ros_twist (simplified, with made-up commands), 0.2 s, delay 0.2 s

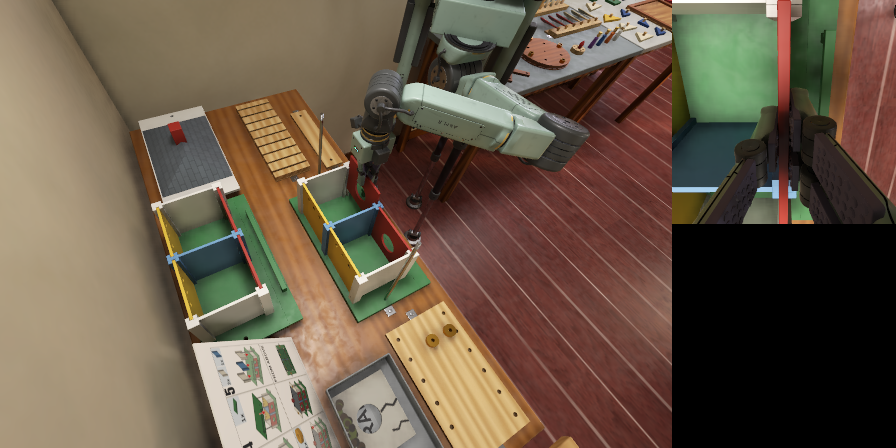R 568 -175 154, -1 -1 -100, -66 75 0, 5. Base. Camera 1119 -164 771, -54 -7 -84, -23 97 7

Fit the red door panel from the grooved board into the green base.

twist: {linear: {x: 0.000, y: 0.001, z: -0.055}, angular: {x: 0.00, y: 0.00, z: 0.00}}
gripper: {position: 0.000}
cmd_vel: {linear: {x: 0.000, y: 0.000}, angular: {z: 0.00}}
